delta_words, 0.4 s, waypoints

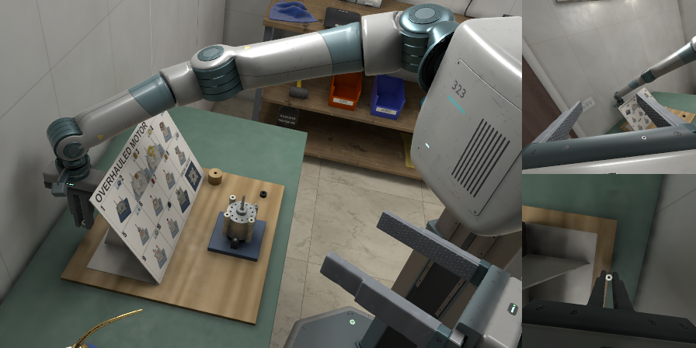R -313 904 741, 0 100 0, -98 0 18, 15. L 168 392 323, -76 7 65, 64 27 72, 128. Base. Camera 1783, 9 68 73, 99 -13 0

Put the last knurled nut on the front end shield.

R left 1 up 157 ccw 10 close 15 L right 0 B500500500
